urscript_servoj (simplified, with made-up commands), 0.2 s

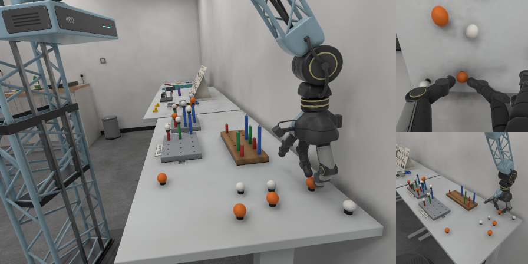R joints 21 79 15 71 -25 29 -99, 833 -162 47, 7 2 -100, -21 98 1, 25, tips 0 -27 175, 30 122 159, 0 21 176, -30 123 158. Torso joints 844. Camera 635 -721 364, -16 93 -32, 99 14 -8
servoj([0.3741, 1.3808, 0.2581, 1.2373, -0.4398, 0.5119, -1.7316])
rq_move(213)
set_thumb([0.000, -0.027, 0.175])
set_index([0.030, 0.122, 0.159])
set_middle([0.000, 0.021, 0.176])
set_ring([-0.030, 0.123, 0.158])
set_torso([0.844])

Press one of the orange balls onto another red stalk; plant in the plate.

servoj([0.3724, 1.3944, 0.2560, 1.2275, -0.4417, 0.5049, -1.7311])
rq_move(196)
set_thumb([0.000, -0.031, 0.176])
set_index([0.030, 0.125, 0.157])
set_middle([0.000, 0.028, 0.178])
set_ring([-0.030, 0.125, 0.157])
